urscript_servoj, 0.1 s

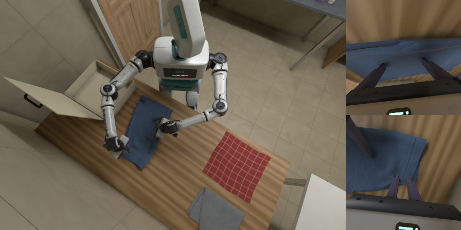R joints 99 34 -101 53 99 -90 -48, 605 -324 73, -1 0 -100, 91 -42 -1, 25. L joints 88 4 -101 74 -59 48 131, 436 -189 22, -17 -62 -76, 97 -26 0, 128. Torso joints 269. Base. Camera 714 0 1119, -33 -3 -94, -6 100 -1
servoj([1.7204, 0.5946, -1.7550, 0.9165, 1.7360, -1.5741, -0.8309]) # right
rq_move(205) # right
servoj([1.5327, 0.0631, -1.7621, 1.2834, -1.0325, 0.8409, 2.2868]) # left
rq_move(0) # left
set_torso([0.269])
set_base([0.000, 0.000, 0.0000])

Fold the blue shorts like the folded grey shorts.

servoj([1.7100, 0.5871, -1.7409, 0.9075, 1.7199, -1.5680, -0.8296]) # right
servoj([1.5281, 0.0605, -1.7657, 1.2788, -1.0347, 0.8405, 2.2848]) # left
set_torso([0.270])
set_base([0.000, 0.000, -0.0001])
